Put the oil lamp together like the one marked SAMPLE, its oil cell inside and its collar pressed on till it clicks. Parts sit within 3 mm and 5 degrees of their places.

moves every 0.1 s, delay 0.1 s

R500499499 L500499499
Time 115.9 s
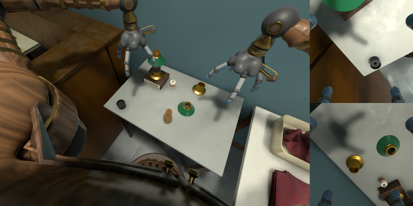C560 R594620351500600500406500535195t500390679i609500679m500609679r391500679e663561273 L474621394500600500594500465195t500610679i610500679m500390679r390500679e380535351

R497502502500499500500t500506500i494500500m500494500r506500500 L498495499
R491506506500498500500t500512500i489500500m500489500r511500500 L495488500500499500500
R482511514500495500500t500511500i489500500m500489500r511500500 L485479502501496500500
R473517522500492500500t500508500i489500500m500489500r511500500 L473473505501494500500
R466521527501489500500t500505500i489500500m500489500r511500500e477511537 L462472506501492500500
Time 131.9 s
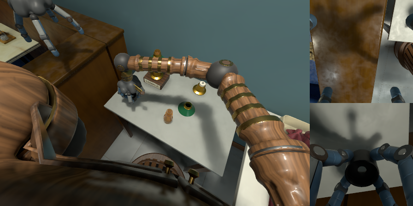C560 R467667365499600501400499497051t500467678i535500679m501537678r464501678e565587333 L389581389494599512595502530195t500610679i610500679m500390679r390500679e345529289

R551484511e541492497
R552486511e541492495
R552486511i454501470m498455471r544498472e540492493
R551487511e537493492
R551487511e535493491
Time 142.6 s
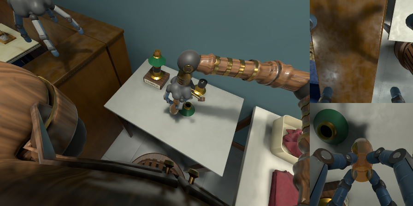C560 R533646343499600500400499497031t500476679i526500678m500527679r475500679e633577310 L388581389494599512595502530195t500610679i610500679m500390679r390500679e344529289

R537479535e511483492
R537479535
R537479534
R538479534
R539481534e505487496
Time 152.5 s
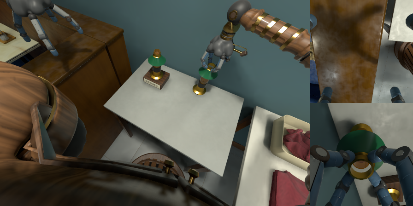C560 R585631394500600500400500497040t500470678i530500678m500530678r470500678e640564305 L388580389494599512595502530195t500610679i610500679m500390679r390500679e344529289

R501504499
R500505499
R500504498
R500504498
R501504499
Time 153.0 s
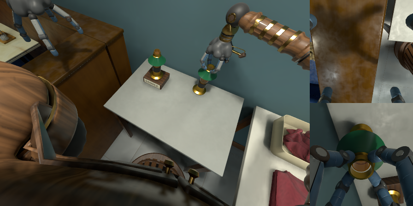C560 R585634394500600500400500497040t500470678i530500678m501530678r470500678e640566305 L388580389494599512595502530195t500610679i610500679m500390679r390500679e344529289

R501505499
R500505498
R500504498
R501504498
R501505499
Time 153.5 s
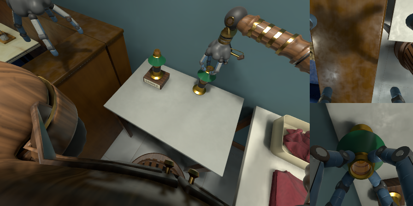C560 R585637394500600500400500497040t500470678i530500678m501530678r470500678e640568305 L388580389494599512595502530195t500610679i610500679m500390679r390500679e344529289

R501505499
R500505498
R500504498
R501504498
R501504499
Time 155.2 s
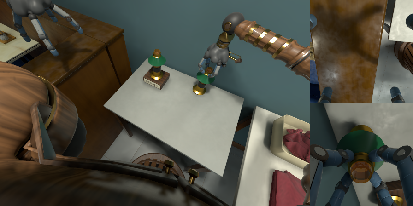C560 R585642394500600500400500497045t500468678i532500678m500533678r467500678e640571305 L388580389494599512595502530195t500610679i610500679m500390679r390500679e344529289

R501497499t500488501i512500501m500512501r487500501
R500490498t500484501i517500501m500516501r484500501e499492501
R500482498t500483500i519500501m500518500r482500500
R503469496t500485500i516500500m500516500r485500500
R506461492
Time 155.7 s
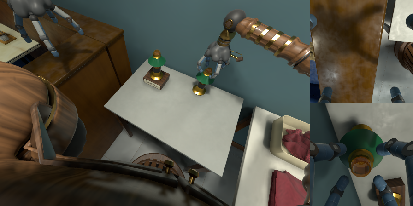C560 R585638394500600500400500497085t500447679i552500679m500552679r447500679e640569304 L388581389494599512595502530195t500610679i610500679m500390679r390500679e344529289

R514461481e514480487
R524468470i502500500e522484477
R530477463e527490468
R533485460e528494464
R531491461e525500465
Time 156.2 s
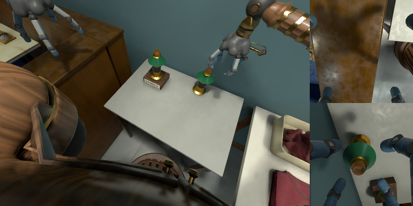C560 R596620381501600501400501497099t500440679i559500679m500559679r441500679e650559294 L388580389494599512595502530195t500610679i610500679m500390679r390500679e344529289

R528492466e520499469
R520496475e514501477
R513497484e508499486
R506498492
R503500496
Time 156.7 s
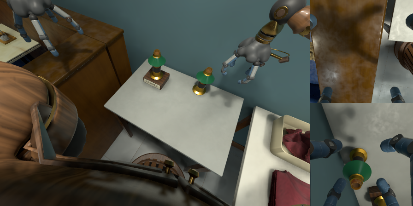C560 R607617367500600501400500497099t500440679i559500679m500559679r441500679e660559278 L387581390494599512595502530195t500610679i610500679m500390679r390500679e344529289

hold
hold
hold
hold
hold
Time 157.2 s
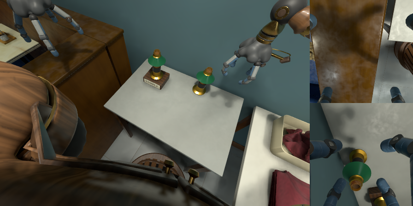C560 R607617367500600500400500497099t500440679i559500679m500559679r441500679e661559278 L388581389494599512595502530195t500610679i610500679m500390679r390500679e344529289

hold
hold
hold
hold
hold
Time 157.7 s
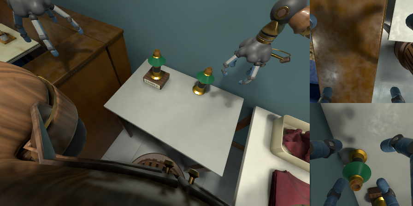C560 R607617367500600500400500497099t500440679i559500679m500559679r441500679e661559278 L388581390494599512595502530195t500610679i610500679m500390679r390500679e344529289

done
